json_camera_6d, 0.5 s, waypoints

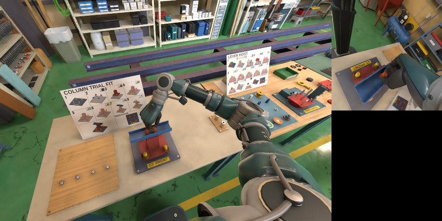R -57 81 596, -2 66 75, -64 57 -52, 3, tips 15 33 124, 16 58 125, 7 45 63, -10 43 56, -22 42 51. Base. Head -20 49. Camera 1557, 0 -65 -76
{"arm": {"position": [-0.057, 0.081, 0.596], "rotation": [0.768, 0.488, -0.415, -0.640, 0.570, -0.515], "gripper": 0.003, "thumb": [0.015, 0.033, 0.124], "index": [0.016, 0.058, 0.125], "middle": [0.007, 0.045, 0.063], "ring": [-0.010, 0.043, 0.056], "little": [-0.022, 0.042, 0.051]}, "base": [0.000, 0.000, 0.000], "head": [-0.349, 0.859]}

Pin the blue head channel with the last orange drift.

{"arm": {"position": [-0.057, 0.082, 0.597], "rotation": [0.768, 0.488, -0.416, -0.640, 0.570, -0.515], "gripper": 0.008, "thumb": [0.015, 0.030, 0.124], "index": [0.016, 0.062, 0.126], "middle": [0.007, 0.044, 0.063], "ring": [-0.010, 0.043, 0.056], "little": [-0.021, 0.041, 0.052]}, "base": [0.000, 0.000, 0.000], "head": [-0.349, 0.859]}
